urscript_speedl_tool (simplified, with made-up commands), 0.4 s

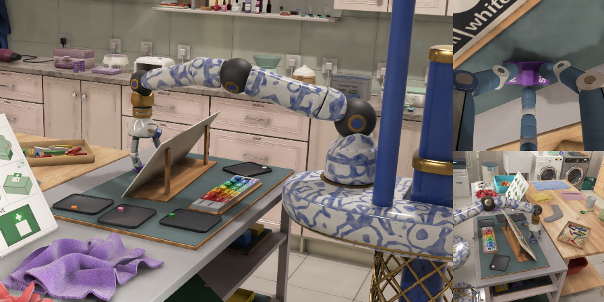R -236 575 1921, 1 100 -1, -99 1 -13, 28, tips 0 -22 146, 19 11 146, -19 11 147. Base. Camera 608, 1 26 96, 100 -4 0

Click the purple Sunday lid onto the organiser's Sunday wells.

speedl(in_tool([0.001, 0.000, -0.002, 0.00, 0.00, 0.00]), a=5)
rq_move(232)
set_thumb([0.000, 0.021, 0.000])
set_index([-0.015, -0.013, 0.002])
set_middle([0.018, -0.012, 0.001])
set_base([0.000, 0.000, 0.000])
